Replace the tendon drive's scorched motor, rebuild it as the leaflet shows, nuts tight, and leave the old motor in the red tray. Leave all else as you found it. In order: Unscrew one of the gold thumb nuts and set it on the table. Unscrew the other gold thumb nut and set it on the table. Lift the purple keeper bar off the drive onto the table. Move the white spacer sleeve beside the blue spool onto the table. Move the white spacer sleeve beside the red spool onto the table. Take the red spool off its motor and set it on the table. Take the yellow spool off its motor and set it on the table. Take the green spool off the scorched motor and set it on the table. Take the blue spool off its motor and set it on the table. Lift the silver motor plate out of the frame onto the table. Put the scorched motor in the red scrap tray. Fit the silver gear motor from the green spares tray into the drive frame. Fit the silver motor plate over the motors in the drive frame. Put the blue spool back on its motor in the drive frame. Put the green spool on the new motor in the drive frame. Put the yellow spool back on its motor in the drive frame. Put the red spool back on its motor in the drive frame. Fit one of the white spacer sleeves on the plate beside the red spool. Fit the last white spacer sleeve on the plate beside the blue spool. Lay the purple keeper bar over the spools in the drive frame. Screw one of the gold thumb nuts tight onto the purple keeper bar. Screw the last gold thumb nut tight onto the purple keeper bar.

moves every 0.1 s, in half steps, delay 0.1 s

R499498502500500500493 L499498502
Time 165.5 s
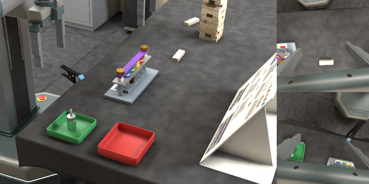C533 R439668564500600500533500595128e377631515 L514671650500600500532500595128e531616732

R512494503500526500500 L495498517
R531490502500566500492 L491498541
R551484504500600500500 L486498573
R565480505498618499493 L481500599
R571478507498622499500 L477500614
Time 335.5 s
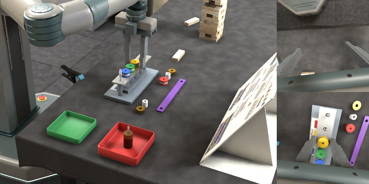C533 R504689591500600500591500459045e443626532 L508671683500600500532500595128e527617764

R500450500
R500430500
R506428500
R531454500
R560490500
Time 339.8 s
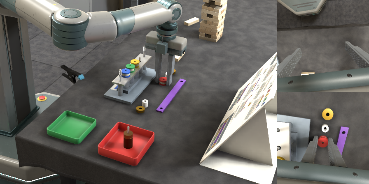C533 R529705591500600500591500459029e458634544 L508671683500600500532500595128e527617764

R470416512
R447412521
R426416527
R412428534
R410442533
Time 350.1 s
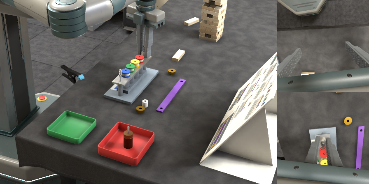C533 R512688608500600500578500438033e457625543 L508671683500600500532500595128e527616764

hold
R500484500
R500458500
R498430499
R498408501
R497416487500496500500
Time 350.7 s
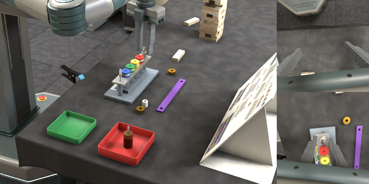C533 R512683607500600500578500438034e457622543 L508671683500600500532500595128e527616764

R499444460500492500500
R499488427500488500500
R500524401500488500500
R502550388500488500500
R501562382500488500500
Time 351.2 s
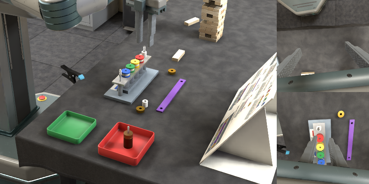C533 R512674598500600500582500442034e452618539 L508671683500600500532500595128e527616764

R501566384500486500500e443536459
R501566384498486499500e446532464
R502568387498486499500e451528468
R502566387498488499500e457534476
R501558397499488498500e460532479
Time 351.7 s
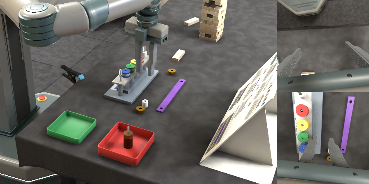C533 R513688572500600501587500451034e439625530 L507671683500600500532500595128e527616764

R499548413499488498500e473526486
R500530440498488499500
R498514468
hold
hold
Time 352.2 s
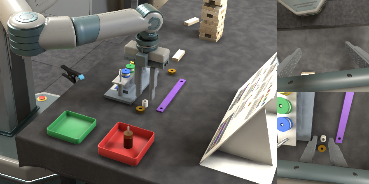C533 R513698555500600500591500458034e433630526 L507671682500600500532500595128e527616764

hold
hold
R500498500
R499506502e504514501
R499520502
R499528502
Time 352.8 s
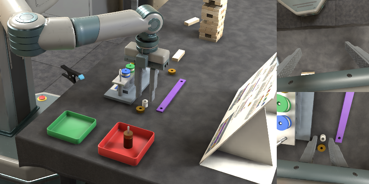C533 R513699555500600500591500459034e433630526 L507671683500600500532500595128e527616764

R500528500
R499524502
R498518501
hold
hold
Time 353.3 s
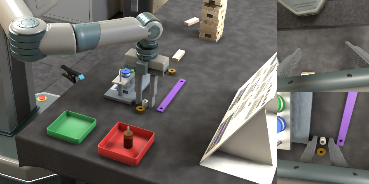C533 R513704555500600500591500459034e433634527 L507671682500600500532500595128e527617764

hold
R499498502501500498466
hold
hold
hold
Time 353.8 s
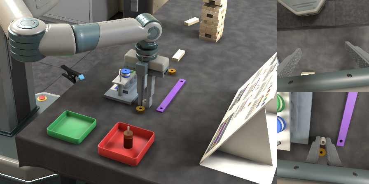C533 R513705555501600500591500459017e433634526 L507671682500600500532500595128e527617764

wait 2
R498474501
R493448504
R483414510
R466396518
R451390526
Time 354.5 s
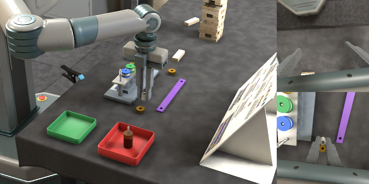C533 R512696556501600500591499459017e432631526 L508671682500600500532500595128e527617764

R437396534
R424410541
R417424544
R429454539e472476490
R449482527
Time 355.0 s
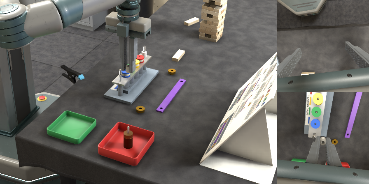C533 R497676563502600500591498459017e424623523 L507671682500600500532500595128e527617764

R471504515
R488512507501500502500
R495508505
hold
hold
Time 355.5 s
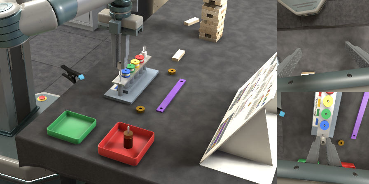C533 R493676566500600500591500459017e421622521 L508671682500600500532500595128e527617764

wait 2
R500500500
R500504500500502500500
R498508499500514500500
R498510499500526500500
R498510501500536500500
